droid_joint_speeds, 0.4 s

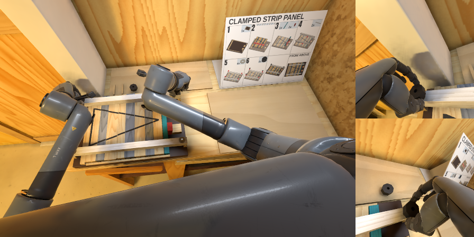R joints 21 15 -48 96 -12 -105 97, 530 -99 95, 1 -1 -100, 65 -76 2, 17, tips 17 25 123, 26 71 125, 6 45 64, -14 42 56. L joints 0 31 -21 105 -11 -61 61, 572 303 96, 22 3 -98, -89 -40 -21, 16, tips 17 -24 123, 26 -70 125, 6 -45 64, -14 -42 57. Torso joints 835. Base. Head -12 63. Camera 113 -14 679, 44 -9 -89, -21 -98 0

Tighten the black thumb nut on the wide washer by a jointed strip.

[-0.11, 0.73, -0.09, 0.55, 0.50, 1.04, -1.09, 0.78, -0.004, -0.020, 0.003, 0.001, 0.023, 0.003, 0.000, 0.000, 0.000, 0.000, 0.000, 0.000, 0.13, -0.28, -0.04, -0.16, -0.42, -0.46, 0.45, 0.79, 0.000, 0.019, 0.002, 0.001, -0.019, 0.003, 0.000, 0.000, 0.000, 0.000, 0.003, 0.002, -0.001, 0.000, 0.000, 0.002, 0.00, 0.00]
